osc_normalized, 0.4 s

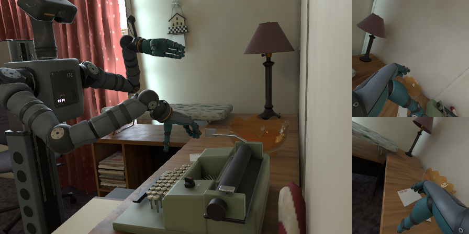R 507 70 82, -5 26 -97, 49 85 20, 96, tips 15 -12 123, 21 106 124, 4 106 125, -13 107 122, -28 104 102. L 420 242 384, 68 -63 -37, -70 -71 -9, 96, tips 15 12 123, 21 -106 124, 4 -106 125, -13 -107 122, -28 -104 102. Camera 871 -826 374, -37 90 -21, 93 37 -7

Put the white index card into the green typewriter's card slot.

[0.000, 0.000, 0.000, 0.000, 0.000, 0.000, -0.57, 0.372, 0.361, -0.079, 0.019, 0.160, -0.089, 0.000, 0.138, -0.031, -0.006, 0.081, -0.031, -0.019, 0.025, -0.019, 0.000, 0.000, 0.000, 0.000, 0.000, 0.000, -1.00, 0.000, 0.000, 0.000, 0.000, 0.000, 0.000, 0.000, 0.000, 0.000, 0.000, 0.000, 0.000, 0.000, 0.000, 0.000]
